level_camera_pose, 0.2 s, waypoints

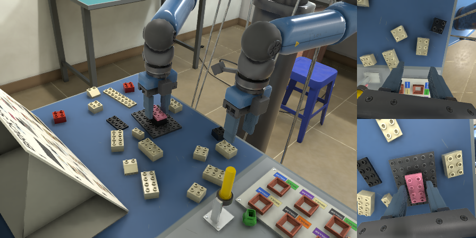R -28 499 708, 0 100 1, 82 0 57, 42. L 173 440 558, 0 100 0, 82 0 57, 52. Base. Camera 539, 4 59 80, 100 -7 0
R493625427500600501582500557042 L543610389500600500582500557052 B500500500

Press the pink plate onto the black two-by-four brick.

R493621427500600501582500557042
